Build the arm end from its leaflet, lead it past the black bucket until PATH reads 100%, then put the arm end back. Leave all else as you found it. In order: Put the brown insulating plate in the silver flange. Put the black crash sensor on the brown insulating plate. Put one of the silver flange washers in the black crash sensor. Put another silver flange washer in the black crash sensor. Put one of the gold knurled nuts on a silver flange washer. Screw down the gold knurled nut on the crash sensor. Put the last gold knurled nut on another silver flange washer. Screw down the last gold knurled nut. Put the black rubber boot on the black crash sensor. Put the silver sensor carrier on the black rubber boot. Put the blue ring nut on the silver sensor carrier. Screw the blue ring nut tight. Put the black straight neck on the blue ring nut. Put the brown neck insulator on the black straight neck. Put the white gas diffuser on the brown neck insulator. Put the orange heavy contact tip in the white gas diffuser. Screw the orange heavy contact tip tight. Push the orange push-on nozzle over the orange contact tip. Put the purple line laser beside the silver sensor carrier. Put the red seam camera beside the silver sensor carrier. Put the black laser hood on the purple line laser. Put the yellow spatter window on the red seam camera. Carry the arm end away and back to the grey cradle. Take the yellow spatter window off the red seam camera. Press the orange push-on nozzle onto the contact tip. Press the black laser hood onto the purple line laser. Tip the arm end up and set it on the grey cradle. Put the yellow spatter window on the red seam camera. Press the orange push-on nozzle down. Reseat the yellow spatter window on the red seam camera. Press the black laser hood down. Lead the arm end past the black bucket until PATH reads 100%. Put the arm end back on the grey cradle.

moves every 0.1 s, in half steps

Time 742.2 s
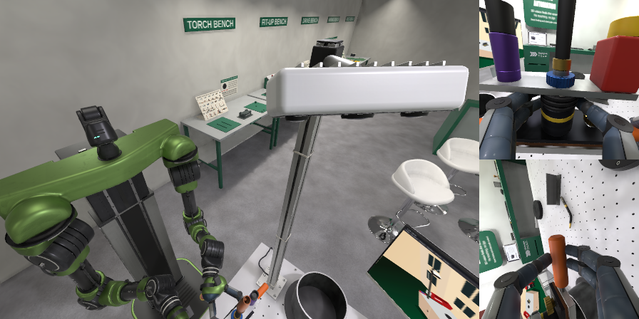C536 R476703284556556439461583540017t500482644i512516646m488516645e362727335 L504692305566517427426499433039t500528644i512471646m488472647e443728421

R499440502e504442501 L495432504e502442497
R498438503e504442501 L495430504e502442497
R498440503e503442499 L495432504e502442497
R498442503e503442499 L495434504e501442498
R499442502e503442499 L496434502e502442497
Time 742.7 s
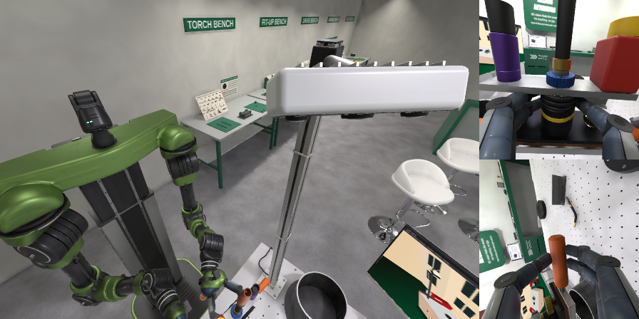C536 R476692284556555439461583540017t500482644i512516646m488516645e362716335 L504680305566517427426499433039t500528644i512471646m488472647e443717421

R499442502e503442499 L496434502e501442498
R499442502e503442499 L496434502e501440498
R499440502e504440501 L495432504e502440497
R498440503t500527488m500474487e503440499 L495432504e501440498
R498438503e504440501 L495430504e502440497
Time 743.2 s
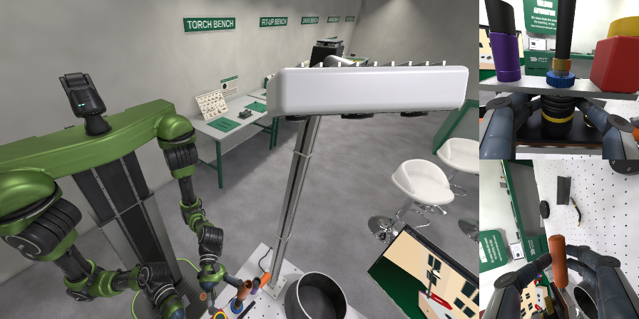C536 R476681284556556439461583540017t500482644i512516646m488516645e362705335 L504669305566517427426499433039t500528644i512471646m488472647e443706421

R498440503e503440499 L495432504e502440497
R499440502e503440499 L495432504e501440498
R499440502e504440501 L495432504e501440498
R499442502e503440499 L495434504e501440498
R498440503e504442501 L495432504e502440497
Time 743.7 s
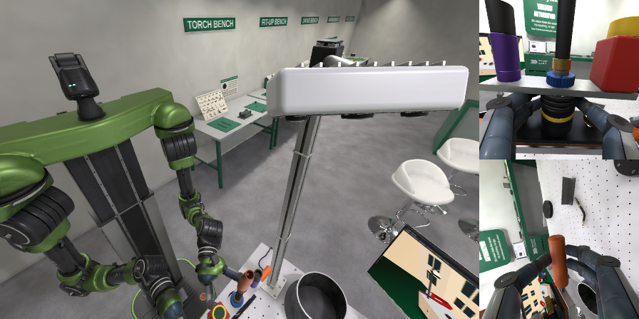C536 R476670284556555439461583540017t500482645i512516645m488516645e362693335 L504658305566517427426499432039t500528644i512471646m488472647e443694421

R496440502e504442501 L495432504e502442497
R496442502e504442501 L495434504e502442497
R499442502e504442501 L495434504e502442497
R499442502e506442499 L495432504e502442497
R499442502e504442501 L495434504e502442497
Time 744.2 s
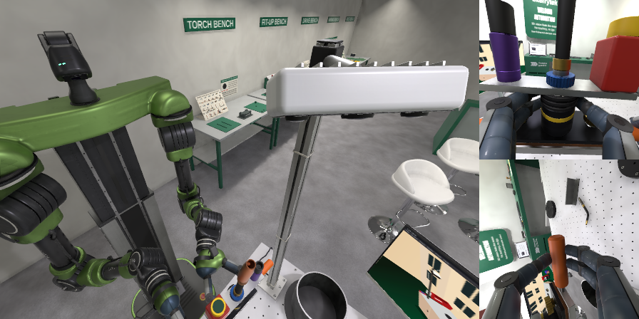C536 R476659284556555439461583540017t500482645i512516645m488516645e362682335 L504647305566517427426499432039t500528644i512471646m488472647e443683421

R498442503e504442501 L495434504e502442497
R498440503e504442501 L495434504e502442497
R496442502e503442499 L495434504e502442497
R496442502e503442499 L495434504e502442497
R498444503e503442499 L495436504e501442498
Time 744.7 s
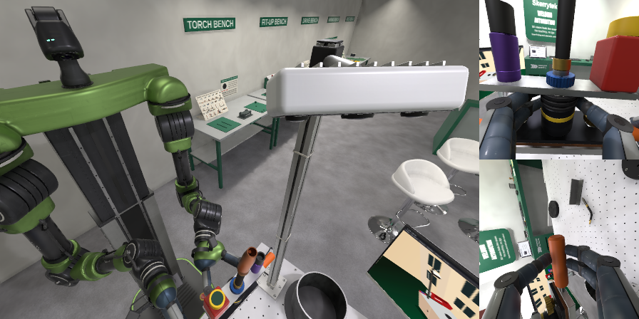C536 R476648284556555439461583540017t500482645i512516645m488516645e362671335 L504636305566517427426499432039t500528644i512471646m488472647e443672421

R498450503e500442500 L495442504e499442502
R498458503e497444501 L495450504e498446503
R498468503e499458502 L495460504e497458505
R498478503e502472501 L495470504e499472502
hold
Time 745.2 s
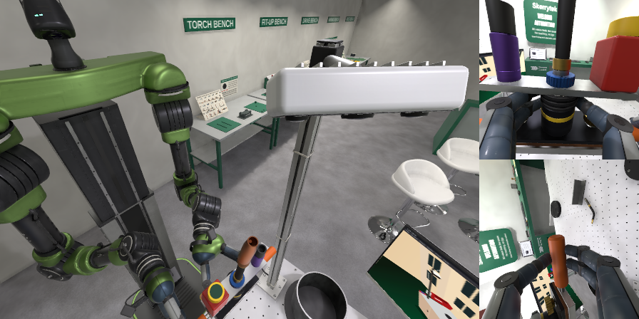C536 R476640284556555438461583540017t500482645i512516645m488516645e361662336 L504629305566517427426499432039t500528644i512471646m488472647e442663422

hold
hold
hold
B497498499
L495490504 B488492495
